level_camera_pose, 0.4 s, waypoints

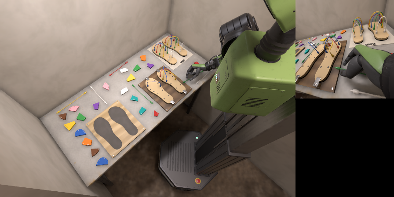R 305 1064 773, -52 66 -55, -63 14 77, 9, tips 15 30 124, 15 63 125, 6 43 75, -10 40 66. Base. Camera 1105, 1 87 49, 100 -1 0
R576766443448566445437514577009t500500500i500500500m500500500r500500500 B500500500

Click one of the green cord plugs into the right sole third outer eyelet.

R575768443447566447438513578003t500503499i500497500m500500499r500500499
